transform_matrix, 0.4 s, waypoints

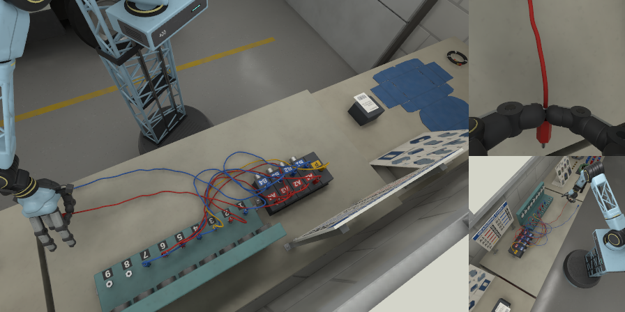R 270 -729 81, 24 -7 -97, 66 -72 22, 0, tips 0 -14 158, 30 104 172, 0 9 160, -30 105 171. Base. Camera 796 -588 907, -19 40 -89, 84 54 6
matrix: 0.708 0.664 0.241 0.270 0.695 -0.715 -0.073 -0.729 0.124 0.219 -0.968 0.081; gripper: 0.000; thumb: 0.000 -0.014 0.158; index: 0.030 0.104 0.172; middle: 0.000 0.009 0.160; ring: -0.030 0.105 0.171
base: 0.000 0.000 0.000

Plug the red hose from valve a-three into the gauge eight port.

matrix: 0.771 0.443 0.458 0.288 0.533 -0.842 -0.085 -0.725 0.348 0.309 -0.885 0.113; thumb: 0.000 -0.003 0.151; index: 0.030 0.104 0.171; middle: 0.000 -0.009 0.149; ring: -0.030 0.106 0.171
